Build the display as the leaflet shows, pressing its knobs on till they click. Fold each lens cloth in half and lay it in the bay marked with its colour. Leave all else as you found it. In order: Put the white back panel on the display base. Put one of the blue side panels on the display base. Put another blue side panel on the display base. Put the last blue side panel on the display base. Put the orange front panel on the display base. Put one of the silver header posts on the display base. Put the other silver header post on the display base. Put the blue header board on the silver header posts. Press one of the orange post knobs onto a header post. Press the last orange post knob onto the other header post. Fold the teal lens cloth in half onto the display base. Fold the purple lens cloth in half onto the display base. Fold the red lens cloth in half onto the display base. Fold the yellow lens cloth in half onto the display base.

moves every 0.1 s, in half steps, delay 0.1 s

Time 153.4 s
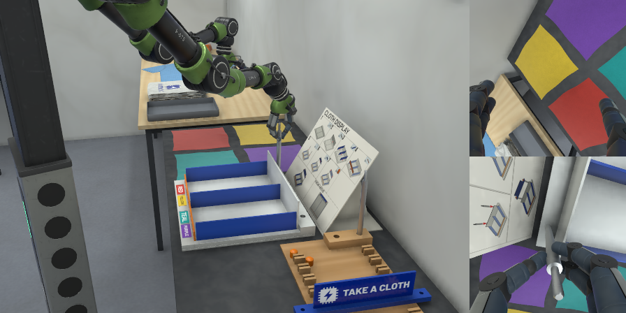C524 R537654633495600500412496453001t500492643i512513646m488509645e478577554 L498628719534587537442550436126t500575645i512426647m488426647e432577644

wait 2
Rt500510496i500490497m500492497
Rt500499500i500499500m500499500
Rt500498500i500501500m500501500
Rt500497500i500503500m500503500
Rt500497500i500504500m500505500
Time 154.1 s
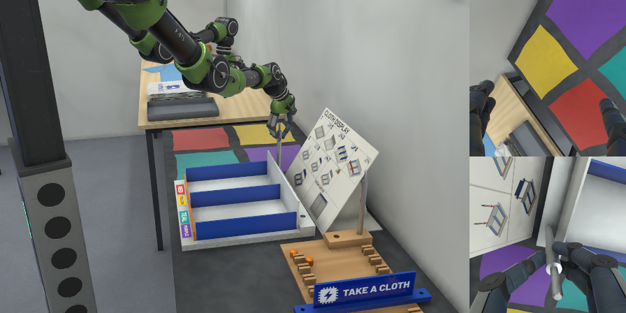C524 R538654633495600500412496453004t500490644i512514646m488509645e479577554 L498628719534587537442550436126t500575645i512426647m488426647e432576644

Rt500491501i500508500m500511501
R498498496t500485501i500512500m500515501
Rt500488501i500508500m500511501
Ri500503500
hold
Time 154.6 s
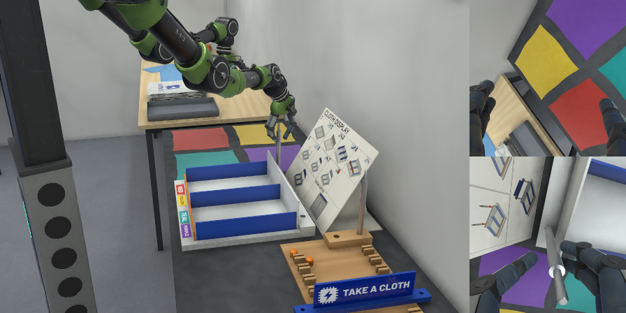C524 R537655633495600500412495453030t500477645i512525647m488523646e478577554 L498628719534587537442550436126t500575645i512426647m488426647e432577644

hold
R500496496
R500494496
hold
hold
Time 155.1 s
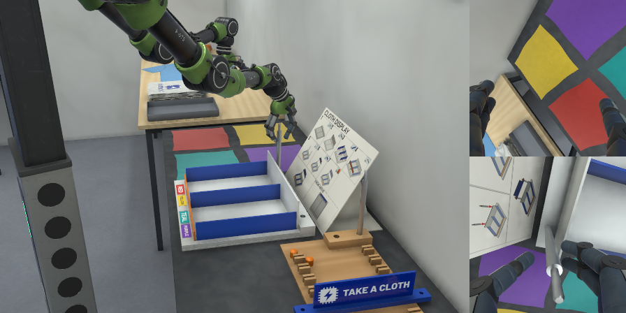C524 R537655633495600500412495453033t500475645i512525647m488524646e478577554 L498628719534587537442550436126t500575645i512426647m488426647e432577644

R498496496
hold
hold
hold
R496482494
R494464492
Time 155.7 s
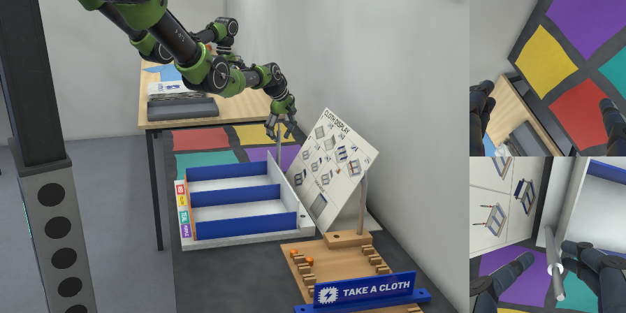C524 R537654633495600500412495453033t500475645i512525647m488524646e478577554 L498628719534587537442550436126t500575645i512426647m488426647e432577644

R494440492
R496420492
R499404488500502500500
R503400476500506500500
R514420447500512498500
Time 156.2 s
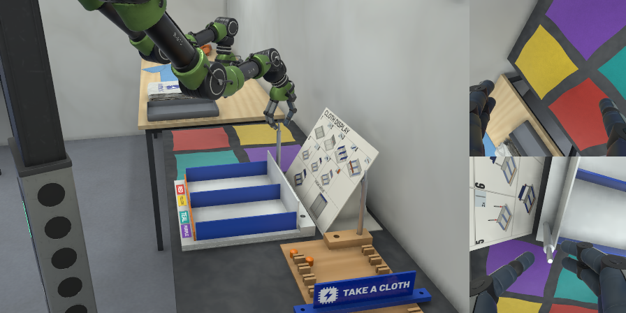C524 R537640632495600500412496454033t500475645i512525647m488525646e476581551 L498628719534587537442550436126t500575645i512426647m488426647e432577644

R522450417498520498500
R530476395498526498500
R533486386498528500500
R535492384498528498500
R537494384498528498500
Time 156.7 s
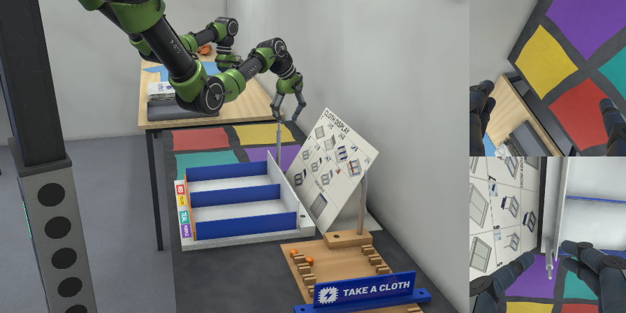C524 R542631615497600500405497468033t500475645i512525647m488525646e475588542 L498628719534587537442550436126t500575645i512426647m488426647e432577644

R535494384498528498500
R535494384500528498500
R535494384500530498500
R535494382498530498500
R537494384498530498500
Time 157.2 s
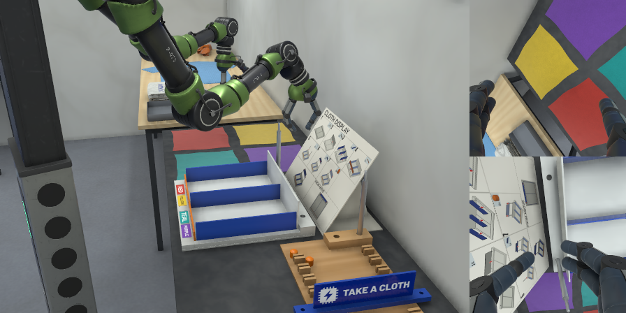C524 R550630591498600501401498488033t500475645i512525647m488525646e474594530 L498628719534587537442550436126t500575645i512426647m488426647e432576644

R539496386498528498500
R543498388498530498500
R549500390498530498500
R555504394498532498500
R562508399500532498500
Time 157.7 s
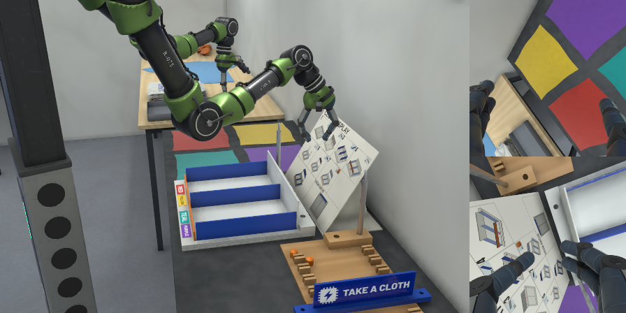C524 R559630568499600500400499510033t500475645i512525647m488525646e474597521 L498628719534587537442550436126t500575645i512426647m488426647e432576645

R570512403500532500500
R574514407500534500500
R576516409500534500500
R576516411500534498500
R570514415500530498500
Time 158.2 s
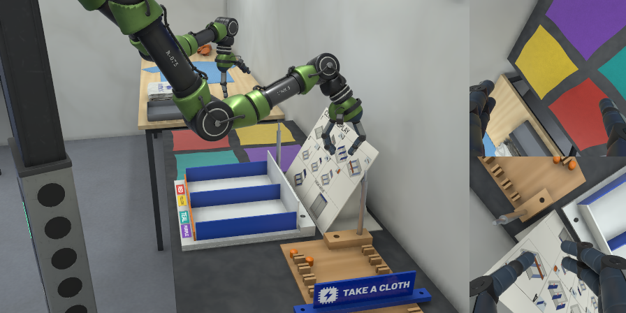C524 R574633549499600501406499533033t500475645i512525647m488525646e481595517 L499628719534587537442550436126t500575645i512426647m488426647e432576645

R565512423500528498500
R551510436500524500500
R540506452500518500500
R523504471
R509500486
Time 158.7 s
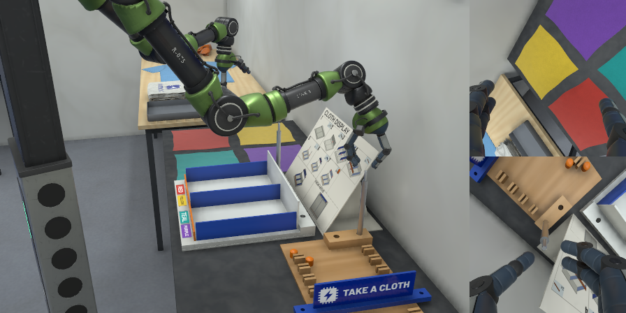C524 R587636535499600501413499549033t500475645i512525647m488525646e490591514 L499628719534587537442550436126t500575645i512426647m488426647e432577644

R500500494498502498500
hold
R498498498
hold
R498502498
R498510498
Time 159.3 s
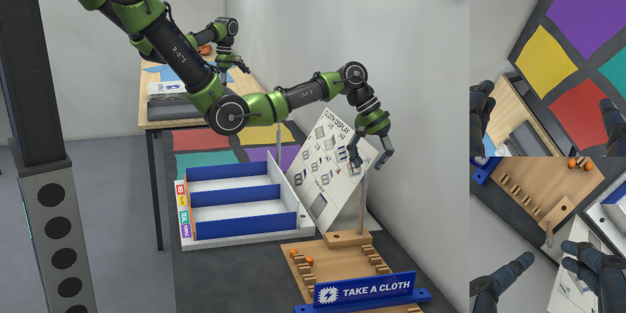C524 R587636534500600500414500550033t500475645i512525647m488525646e491590514 L498628719534587537442550436126t500575645i512426647m488426647e432577644

R498522498
R498532500
R498542500
R498550500
R498554498
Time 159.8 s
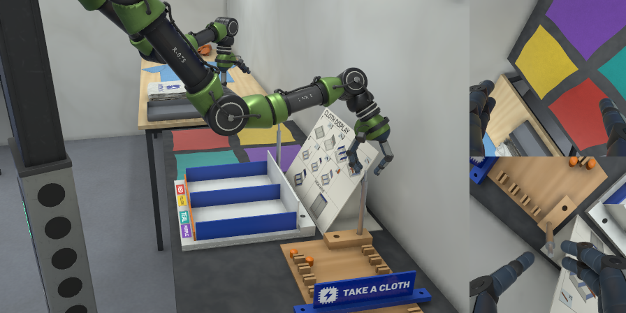C524 R587641534500600500414500551033t500475645i512525647m488525646e490590514 L499628719534587537442550436126t500575645i512426647m488426647e432577644

R498552498
R498544498
R498536498
R496524498
hold
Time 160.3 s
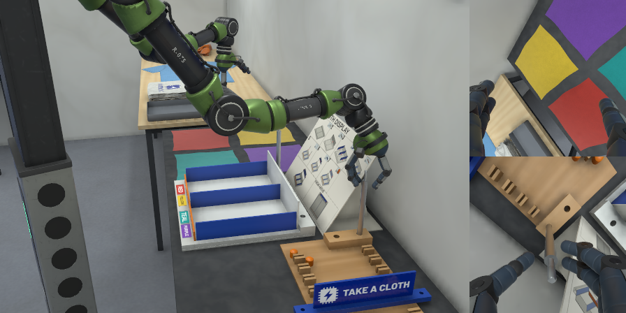C524 R588651534500600500414500551033t500475645i512525647m488525646e490590514 L499628719534587537442550436126t500575645i512426647m488426647e432577644

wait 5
R498498500
hold
hold
Rt500504500i500495500m500496500
hold
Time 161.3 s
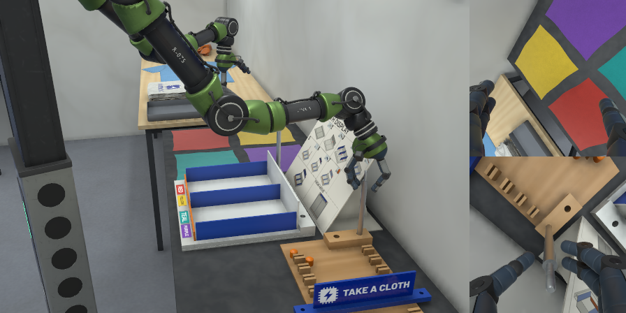C524 R587653534500600500414500550032t500475645i512525647m488524646e490590514 L499628719534587537442550436126t500575645i512426647m488426647e432577644

Ri500495500m500496500
Rt500504500i500495500m500496500
Ri500495500m500496500
Rt500504500i500495500m500496500
Rt500504500i500495500m500496500
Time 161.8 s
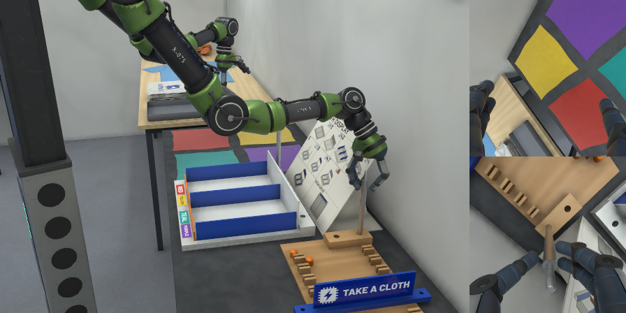C524 R587653534500600500414500550020t500481645i512517647m488519646e490590514 L499628719534587537442550436126t500575645i512426647m488426647e432577644

Ri500495500m500496500
Rt500504500i500495500m500496500
Rt500504500i500495500m500496500
Ri500495500m500496500
Rt500504500i500498500m500496500
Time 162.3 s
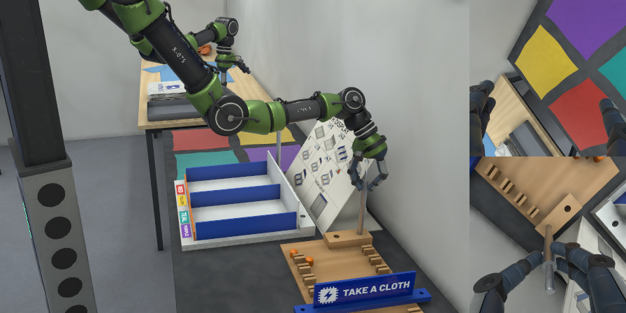C524 R587653534500600500414500550008t500486645i512511647m488513646e490590514 L499628719534587537442550436126t500575645i512426647m488426647e432577644

Rt500499500i500500499m500495500
Rt500504498i500495498m500497499
Rt500513494i500488495m500491496
Rt500518492i500486494m500489494
hold
Rt500515493i500489495m500488494
R498498500
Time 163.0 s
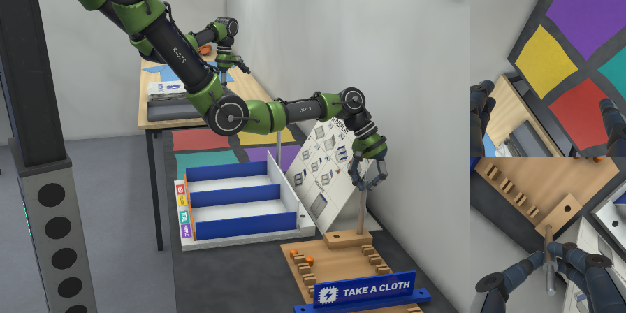C524 R587653534500600500414500550003t500488644i512508646m488511646e490590514 L499628719534587537442550436126t500575645i512426647m488426647e432577644

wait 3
R498496498
R498492498
R498488498
R498484498
R498482498
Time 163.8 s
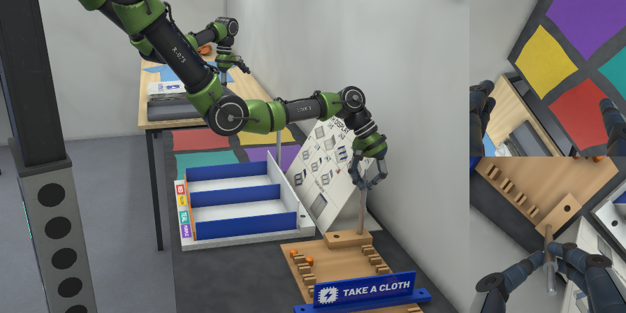C524 R587652534500600500414500550003t500489644i512508646m488511646e490590514 L499628719534587537442550436126t500575645i512426647m488426647e432577644

R498480498
R498478498t500515493i500488495m500486494
R498478498t500517491i500486494m500485493
R498478498t500519490i500485493m500483492
R498478498t500520489i500484492m500482491
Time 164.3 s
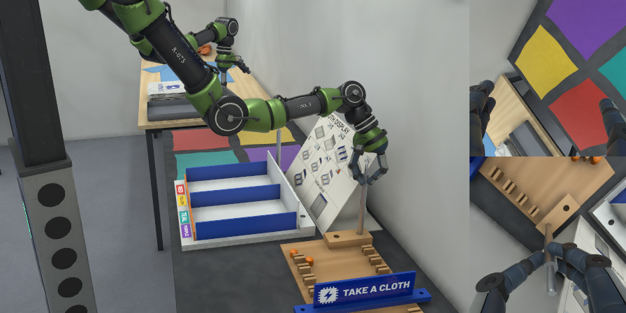C524 R587648534500600500414500550003t500489644i512507646m488511646e490591514 L499628719534587537442550436126t500575645i512426647m488426647e432577644

R500476498
R498472498
R498468498
R494464498
R484466497500498500500
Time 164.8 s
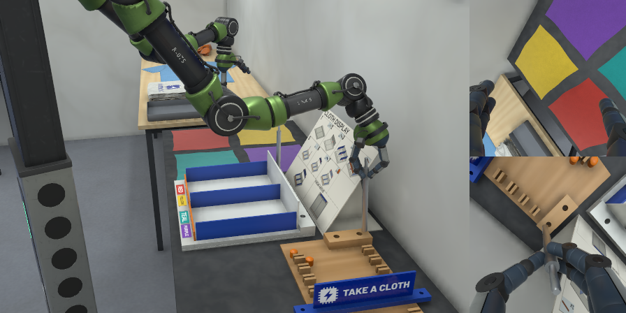C524 R587643534500600500414500550002t500490643i512507646m488511646e490591514 L499628719534587537442550436126t500575645i512426647m488426647e432577644

R472472495500494500500
R454482492500490502500
R437490489500488502500
R427496487500488502500
R423496487500486502500
